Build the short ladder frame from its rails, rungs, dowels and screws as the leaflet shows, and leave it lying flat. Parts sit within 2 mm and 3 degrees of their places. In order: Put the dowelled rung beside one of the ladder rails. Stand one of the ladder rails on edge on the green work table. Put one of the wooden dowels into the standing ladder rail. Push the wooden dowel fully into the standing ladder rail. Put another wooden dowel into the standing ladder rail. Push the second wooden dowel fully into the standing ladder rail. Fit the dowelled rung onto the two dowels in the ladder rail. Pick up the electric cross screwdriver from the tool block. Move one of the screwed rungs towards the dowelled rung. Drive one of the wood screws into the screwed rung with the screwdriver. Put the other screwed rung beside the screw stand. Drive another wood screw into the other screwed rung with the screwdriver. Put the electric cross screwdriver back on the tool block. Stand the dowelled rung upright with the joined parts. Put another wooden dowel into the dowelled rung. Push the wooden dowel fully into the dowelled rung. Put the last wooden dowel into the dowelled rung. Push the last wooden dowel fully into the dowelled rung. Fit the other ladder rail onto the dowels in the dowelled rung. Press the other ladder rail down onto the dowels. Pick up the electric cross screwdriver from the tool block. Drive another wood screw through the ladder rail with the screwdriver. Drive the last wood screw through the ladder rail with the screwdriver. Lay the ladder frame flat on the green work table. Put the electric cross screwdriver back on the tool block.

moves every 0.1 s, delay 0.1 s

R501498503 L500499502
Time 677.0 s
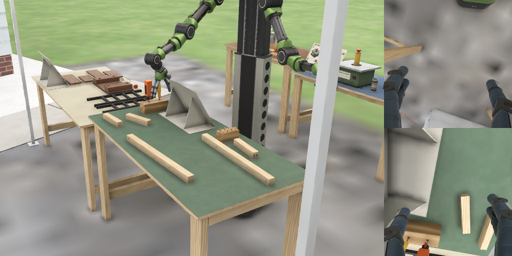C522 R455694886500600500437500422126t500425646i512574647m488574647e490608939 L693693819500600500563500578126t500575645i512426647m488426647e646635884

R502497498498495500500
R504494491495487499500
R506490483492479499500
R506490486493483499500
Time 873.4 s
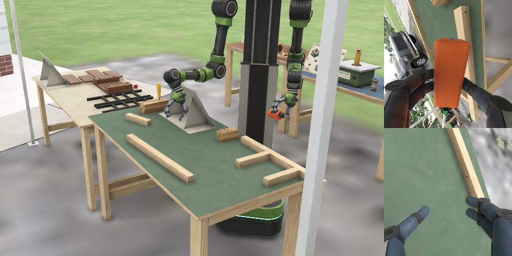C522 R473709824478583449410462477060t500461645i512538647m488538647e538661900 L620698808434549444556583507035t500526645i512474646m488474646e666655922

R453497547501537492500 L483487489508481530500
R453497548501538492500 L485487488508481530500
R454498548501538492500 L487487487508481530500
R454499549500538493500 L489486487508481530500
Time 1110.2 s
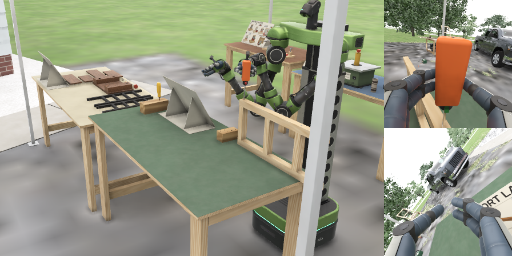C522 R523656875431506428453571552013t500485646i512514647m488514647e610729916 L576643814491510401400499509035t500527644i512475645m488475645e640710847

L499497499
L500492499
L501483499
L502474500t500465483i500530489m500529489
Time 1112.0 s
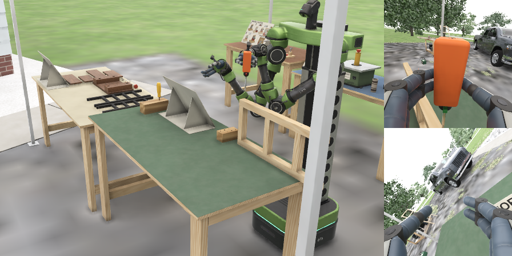C522 R525651860432501427451574547057t500462646i512536647m488536647e610729912 L577629809491511401400500509035t500526644i512474646m488474646e631702849

R517481437497502504500 L522493444501494501500
R520483436498505505500 L523494439502494501500
R523484437500508507500 L522496437501495501500
R527485437503512509500 L521497437501495501500
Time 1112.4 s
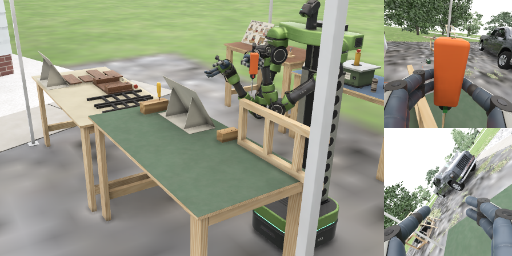C522 R531645838429496430449572547059t500461646i512537647m488538647e611729904 L584628789498513401400499502035t500526644i512474646m488474646e628702838

R532485441506516512500 L520498438501496501500
R537485446508520514500 L519499440501496501500t500466484i500531487m500530488
R542486455509523517500 L519499442501497501500
R547487466510525518500 L518499445500497501500
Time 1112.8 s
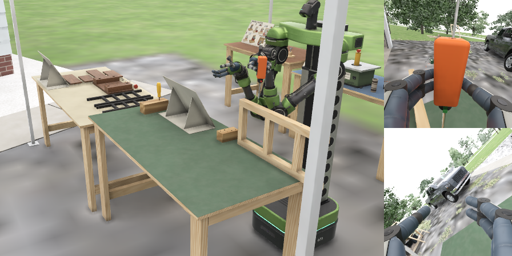C522 R542640819416489447452560564059t500461646i512537647m488538647e615728894 L591627768502514401400498497035t500526644i512474646m488474646e627703823

R551488475511527519500 L518499448500497501500
R556491485512527519500 L518499448500497500500
R559495491512527519500 L519499446500497500500
R562503497512524517500 L520498443
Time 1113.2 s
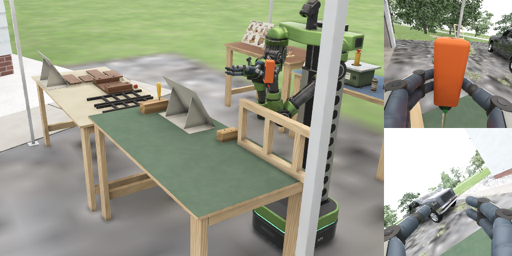C522 R561637813407474473464540584059t500461646i512538647m488538647e624728890 L597628749506515401400497494035t500526644i512474646m488474646e629704809

R564510499512522515500 L521498441499498500500
R563520501511518512500 L522498440499498499500
R560529501510513509500 L523498439499497499500
R552540500509508505500 L524498439499497499500
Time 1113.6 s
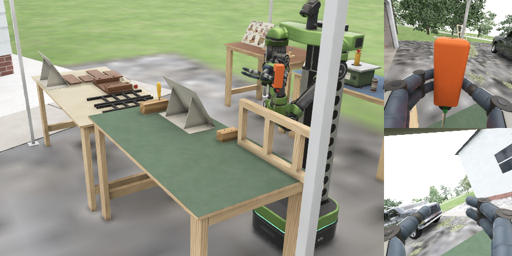C522 R582642813408462489479524595059t500461646i512538647m488538647e633730895 L605627728509514401400498491035t500526644i512474646m488474646e634704793

R544548499509503501500 L524498440
R535555498509500498500 L523499440498498499500
R528559497509497495500 L523499441498498499500
R522562497509496492500 L520499446499497499500
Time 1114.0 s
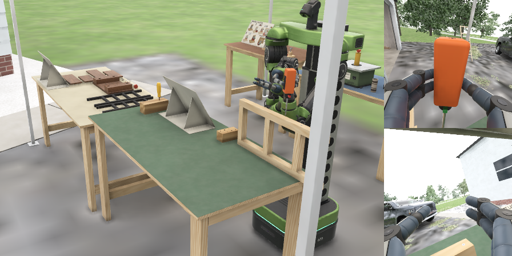C522 R596660812408464486480513597059t500461646i512538647m488538647e634732908 L613627706512513402401499488035t500526644i512474646m488474646e642703778

R518563498509495490500 L517499456499498499500
R514564500509494489500 L512498471
R512565503509494488500 L506498486t500466485
R510565505509494487500
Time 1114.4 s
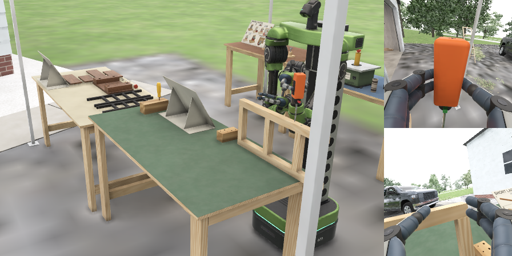C522 R602683811406477476474505596059t500461646i512538647m488538647e632732918 L618628693514512402401500486035t500526644i512474646m488474646e647702771

R508564507510495486500
R506558507509496487500
R505548507508497489500
R504533505505498492500
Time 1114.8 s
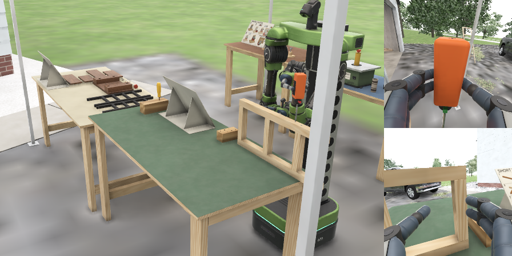C522 R604704813405494469469498595059t500461646i512538647m488538647e630731927 L618628693514512402401500486035t500526644i512474646m488474646e647702771

R502517503503499496500
R501506502 L501498502
hold
hold
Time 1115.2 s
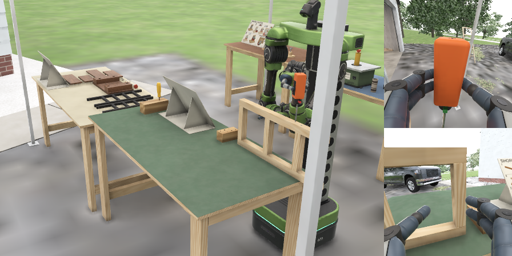C522 R604709813405499468469497595059t500461646i512538647m488538647e629730928 L618628693514512402401500486035t500526644i512474646m488474646e647702771

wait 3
R499499502 L500498503
hold
L500497503
hold
hold
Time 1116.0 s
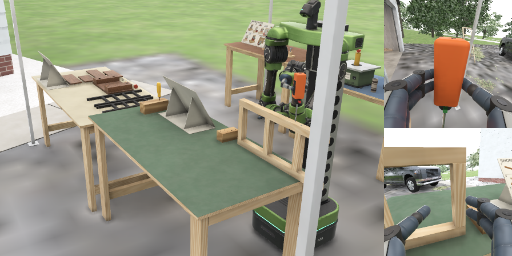C522 R604709813405499469469497595059t500461646i512538647m488538647e629730928 L618627694514512402401500486035t500526644i512474646m488474646e647702771

hold
Lt500467486m500531487 B501501502
B504504512
B510509529
B515515547
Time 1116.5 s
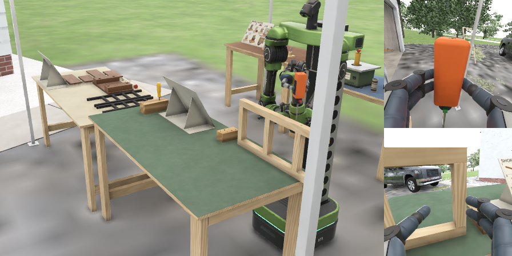C522 R605709811406499466466497594059t500461646i512538647m488538647e627730924 L622627692516512402401500484035t500526644i512474646m488474646e650702768

B519519558
B521521562
B520519557
B515515546
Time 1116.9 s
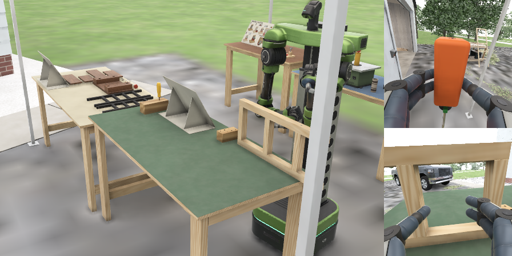C522 R615709787413499451451497587059t500461646i512538647m488538647e618730903 L651628672532512406405500468035t500526644i512474646m488474646e667702753

B508509528
hold
hold
hold
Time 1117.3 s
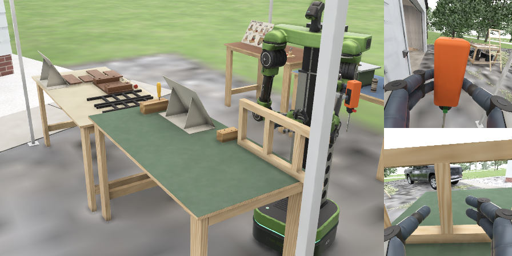C522 R621709779416499445446497584059t500461646i512538647m488538647e616730897 L665627667538512408408500461035t500526644i512474646m488474646e673702749

L499500500
hold
hold
hold
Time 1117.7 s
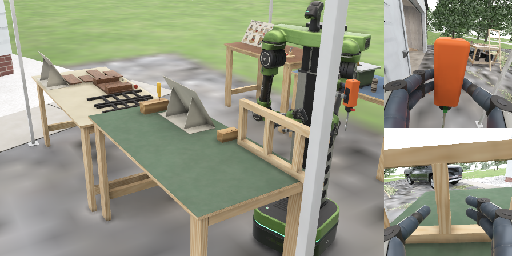C522 R621709779416499446446497584059t500461646i512538647m488538647e616730897 L665628667538512408408500461035t500526644i512474646m488474646e673702750

hold
hold
hold
hold
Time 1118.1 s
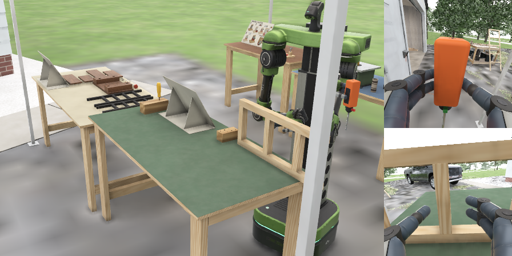C522 R621709779416499446446497584059t500461646i512538647m488538647e616730897 L665627667538512408408500461035t500526644i512474646m488474646e673702750

R499499496499501499500
R497498490
R495497486498502498500
R495497486499502498500
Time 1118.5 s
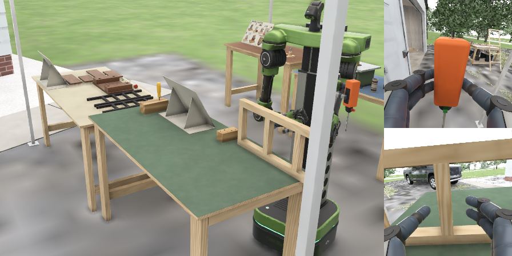C522 R620708776415499447447498585059t500461646i512538647m488538647e618731895 L665627667538512408408500461035t500526644i512474646m488474646e673702749

R497498490499502498500
R499498496
R500499500
hold
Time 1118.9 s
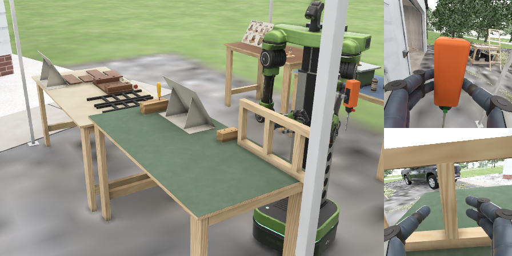C522 R619708774415500448448500585059t500461646i512538647m488538647e620731892 L665627667538512408408500461035t500526644i512474646m488474646e673702749

hold
R490500495
R479500489
R470500485
R469499484499499500500 Lt500467487i500532486
